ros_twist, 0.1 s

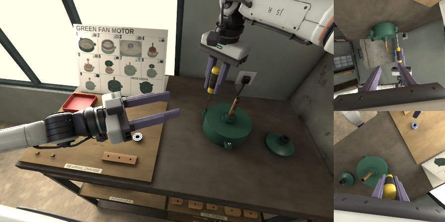R 593 -50 177, -1 0 -100, 59 81 0, 29. L 437 69 225, 54 -84 -6, 84 54 0, 60. Base. Head 12 49. Camera 146 16 533, 64 14 -75, 21 -98 0

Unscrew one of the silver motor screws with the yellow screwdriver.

right_twist: {linear: {x: -0.001, y: -0.004, z: 0.000}, angular: {x: 0.05, y: 0.01, z: 2.29}}
right_gripper: {position: 0.000}
left_twist: {linear: {x: 0.000, y: 0.000, z: 0.000}, angular: {x: 0.00, y: 0.00, z: 0.00}}
left_gripper: {position: 0.060}
cmd_vel: {linear: {x: 0.000, y: 0.000}, angular: {z: 0.00}}
head: {pan: 0.00, tilt: 0.00}
